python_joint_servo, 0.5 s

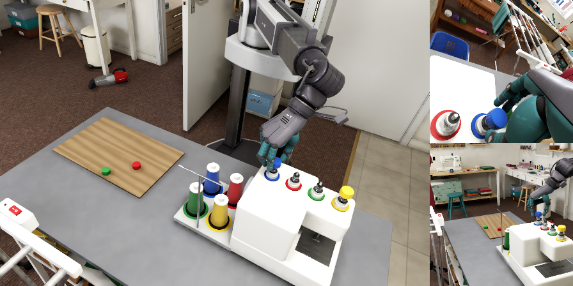R joints -39 94 149 -33 -78 66, 642 367 274, 0 0 -100, 91 -41 0, 35, tips 14 21 122, 24 71 123, 6 71 123, -8 29 67, -17 31 59. Torso joints 694. Base. Camera 1201 523 798, -65 -39 -65, -56 82 6
arm.servo_j([-0.684, 1.636, 0.149, -0.578, -1.354, 1.152])
arm.gripper.move(0.035)
arm.move_thumb(0.014, 0.021, 0.122)
arm.move_index(0.024, 0.071, 0.123)
arm.move_middle(0.006, 0.071, 0.123)
arm.move_ring(-0.008, 0.029, 0.067)
arm.move_little(-0.017, 0.031, 0.059)
torso.move(0.694)
base.move(0.000, 0.000, 0.000)

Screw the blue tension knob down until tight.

arm.servo_j([-0.510, 1.639, 0.107, 0.101, -0.994, -0.160])
arm.gripper.move(0.036)
arm.move_thumb(0.015, 0.022, 0.122)
arm.move_index(0.024, 0.073, 0.123)
arm.move_middle(0.007, 0.073, 0.123)
arm.move_ring(-0.008, 0.031, 0.077)
arm.move_little(-0.018, 0.032, 0.068)
